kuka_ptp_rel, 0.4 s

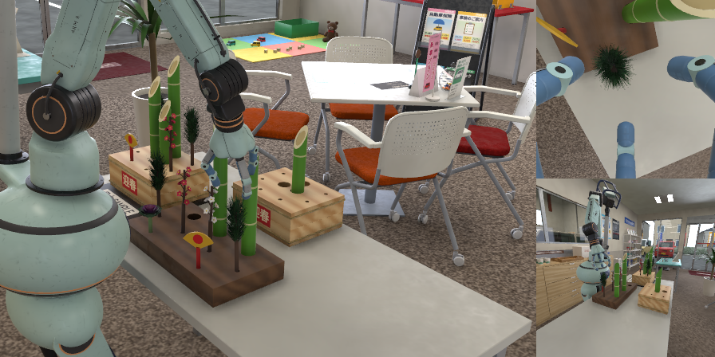R joints 55 11 131 34 38 -37, 266 -253 280, 26 14 -96, 69 -72 8, 77, tips 0 -47 146, 41 23 146, -40 24 147. Torso joints 317. Base. Camera -543 -1326 862, 59 71 -39, 78 -63 4

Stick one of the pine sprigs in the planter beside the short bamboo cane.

PTP_REL {A1 -0.77, A2 3.51, A3 1.61, A4 4.25, A5 -4.39, A6 -4.49}
GRIP(63.1)
SET_thumb({thumb_x 0.0, thumb_y 5.7, thumb_z -0.5})
SET_index({index_x -6.3, index_y -3.3, index_z -0.4})
SET_middle({middle_x 6.2, middle_y -4.2, middle_z -0.5})
